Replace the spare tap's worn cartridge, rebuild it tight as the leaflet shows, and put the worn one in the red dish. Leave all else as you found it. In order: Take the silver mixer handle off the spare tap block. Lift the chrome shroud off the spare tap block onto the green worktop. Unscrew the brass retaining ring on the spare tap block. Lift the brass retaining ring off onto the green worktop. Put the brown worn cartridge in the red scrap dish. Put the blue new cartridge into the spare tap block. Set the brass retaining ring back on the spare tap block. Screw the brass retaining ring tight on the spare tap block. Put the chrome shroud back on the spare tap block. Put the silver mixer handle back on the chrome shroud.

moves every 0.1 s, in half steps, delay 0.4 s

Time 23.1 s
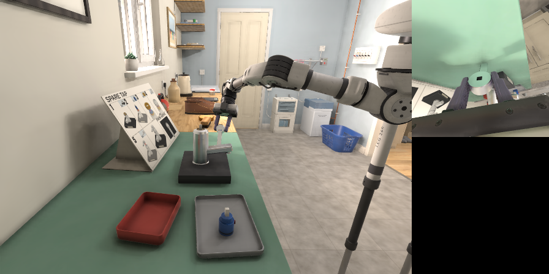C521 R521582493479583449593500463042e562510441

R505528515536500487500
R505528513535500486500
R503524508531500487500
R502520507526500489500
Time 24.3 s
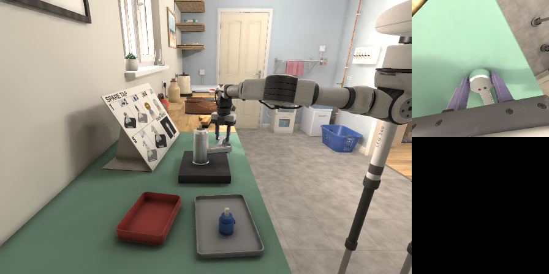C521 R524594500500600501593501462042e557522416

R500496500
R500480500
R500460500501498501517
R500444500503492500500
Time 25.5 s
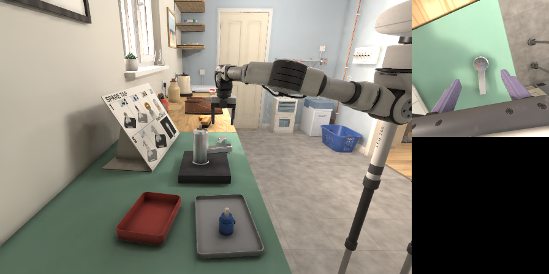C521 R522568496500600509600500501077e560509408

R468462414512446505500e528496422
R466472409510450507500e529500427
R465480405509452505500
R463484404507456507500
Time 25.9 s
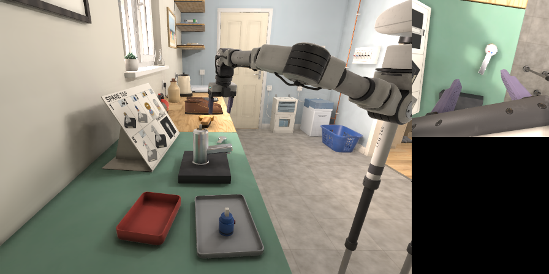C521 R516555481491598517589500546077e566502391

R465490402505458507500e533502441
R465494402505460507500e527518444
R465498402505460507500e529518448
R468500408505462507500
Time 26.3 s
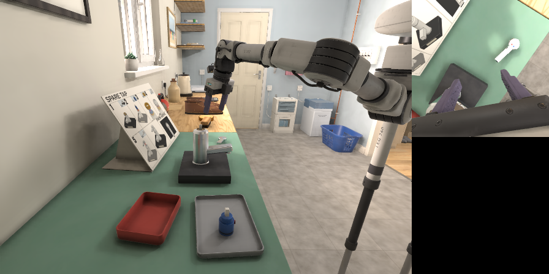C521 R509550461480596519567500575077e574501376

R472498418503464508500
R477498436502470507500
R484500455502480504500
R491502478499490501500
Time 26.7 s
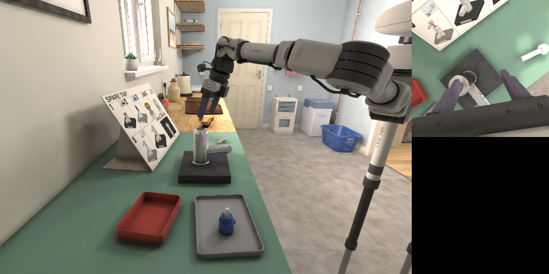C521 R500549438468594514538499592077e580504365

hold
hold
hold
R500518500
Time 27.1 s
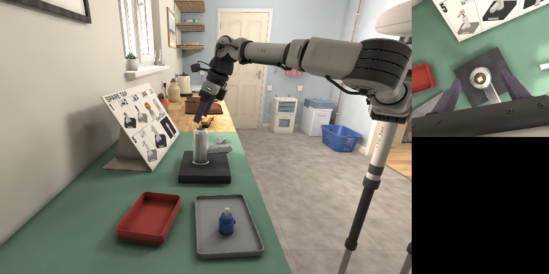C521 R497549430464593510526499597077e584503361

R500538500500500500492
R500552500
R500554500
R500542500
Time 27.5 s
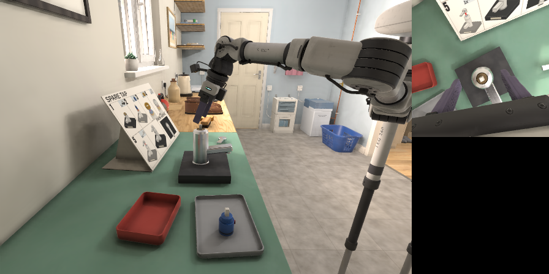C521 R497550430464593510526500597077e583503361

R500528500
R501514501
hold
hold
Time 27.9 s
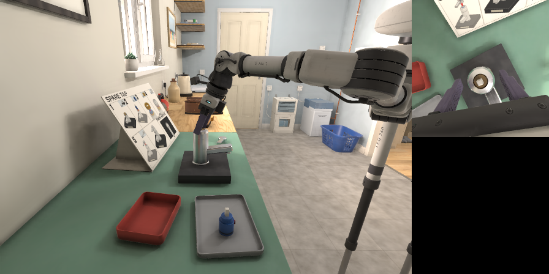C521 R497561430464593509526500597069e583508360

R500500500500500500460
R500500500500500500460
R500500500500500500460
R500500500500500500460
R499500501500500500490
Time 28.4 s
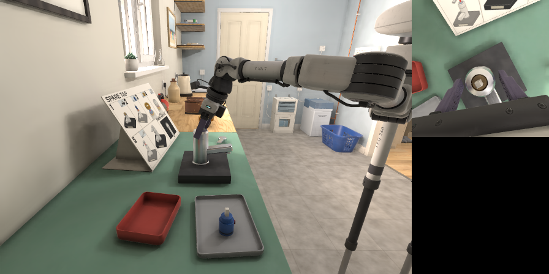C521 R498563430464593510526500597068e583508359

R500500500500500500490
R500500500500500500490
hold
R500500500
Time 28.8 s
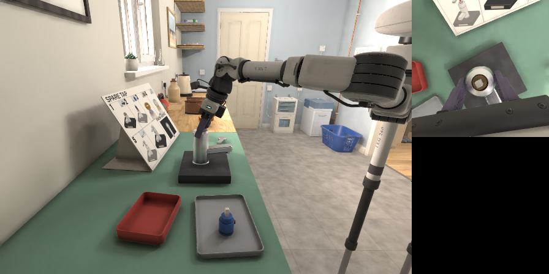C521 R497563430464593510526500597053e582508360

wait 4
R500478500
R500456500
R500444508
R498444520
R493454546
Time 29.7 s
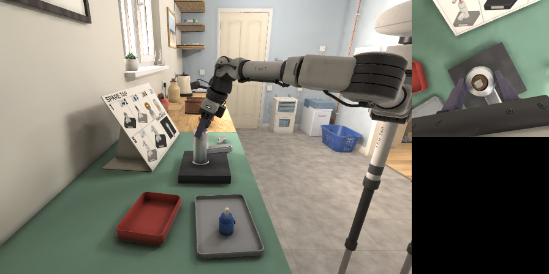C521 R497559430464593510526500597053e583508360

R492470574
R488484595
R488494605501500501500
R488498608
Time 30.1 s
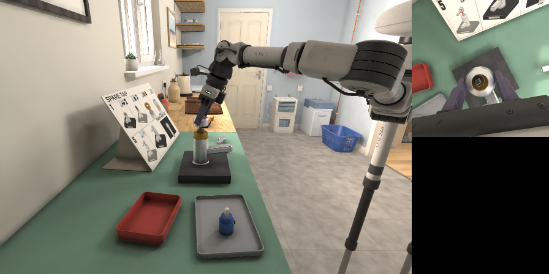C521 R497549437465593510526500597053e581503364

R489498607
R489500607
R489506607
R489524601
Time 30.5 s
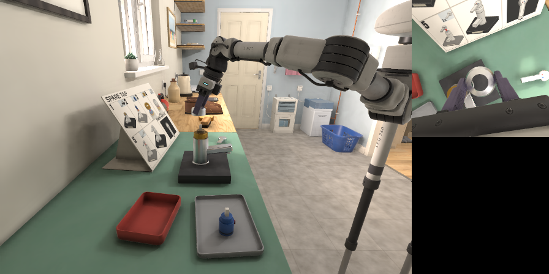C521 R494548459465593510526500597053e572500380

R488544593
R490568575
R494588557
R495598541
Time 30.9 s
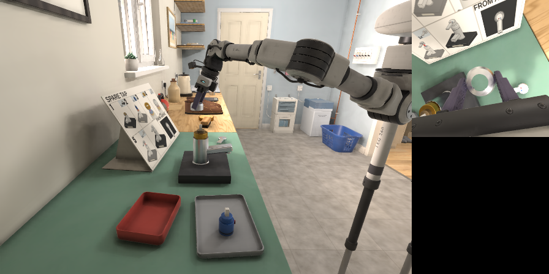C521 R492550479465593510526500597053e564502398

R496602528
R498602517
R499598510
R499578504
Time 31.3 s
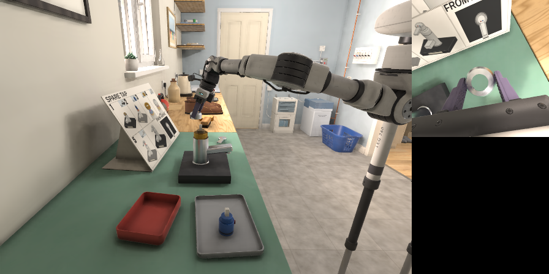C521 R491567493464593510526500597053e560511410

R500558500
R500540500
R500528500
R500514500
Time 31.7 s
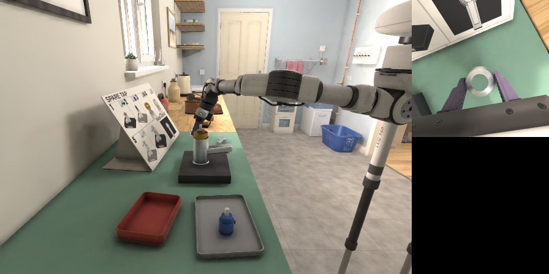C521 R490588495464593510526500597053e558520412

hold
hold
R500502500500500500518
hold
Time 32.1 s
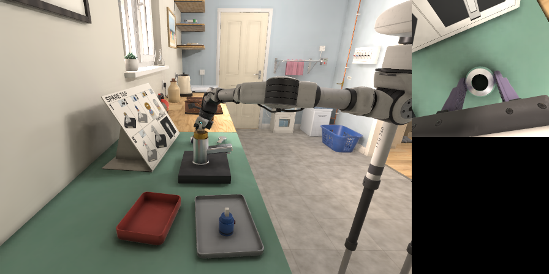C521 R490594495464593510526500597053e557524412

hold
hold
R500500500
hold
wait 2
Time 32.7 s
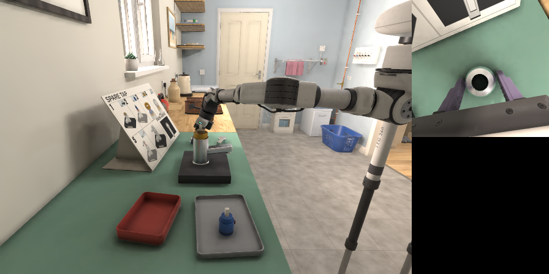C521 R490594495464593510526500597071e557524412

R500488500
R500468500
R500442500
R500420500
R503412500498522496500
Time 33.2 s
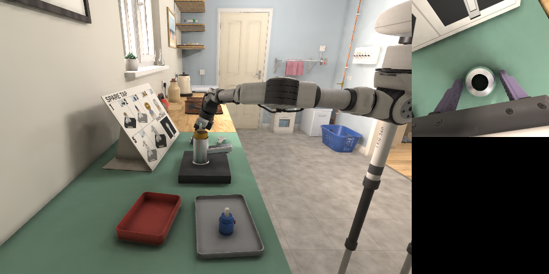C521 R490594495464593510526500597071e557523412

R506416497497562492500
R507426490493590490500
R509434481491602492500
R511442470488606492500
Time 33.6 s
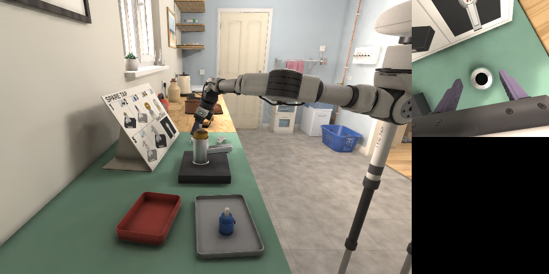C521 R491578495466593512532500595071e558516411

R512448457487606493500
R513454444487606496500
R513460433486606498500
R512466422486606501500
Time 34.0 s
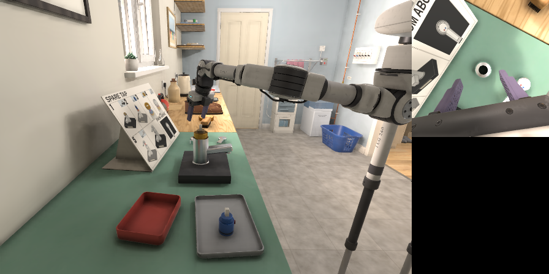C521 R492563491486596524587501550071e559515407

R512472410486606503500
R511480399486604506500
R510484392488600508500
R508490391491594510500
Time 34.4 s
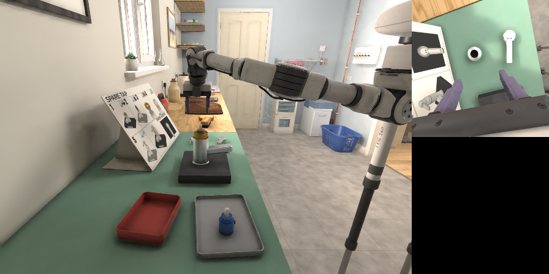C521 R495554477505598519596501473071e559513407

R508496391493592510500
R507500395493590510500
R506500402496588510500
R504500419498576509500
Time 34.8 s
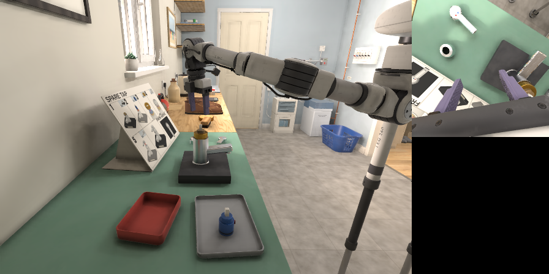C521 R497550455508600506552501415071e562511396

R503502440497556506500
R501502466499534504500
R501500487500516503500
R500500497500504500500
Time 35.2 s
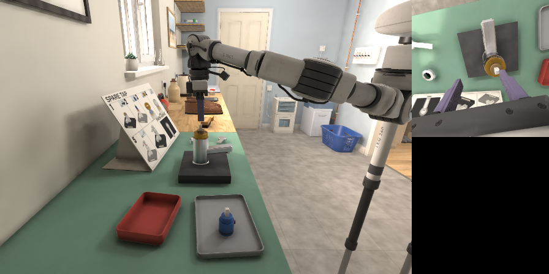C521 R498550434502600501491501400071e568511380

R500500500
hold
R500510500
R500528500
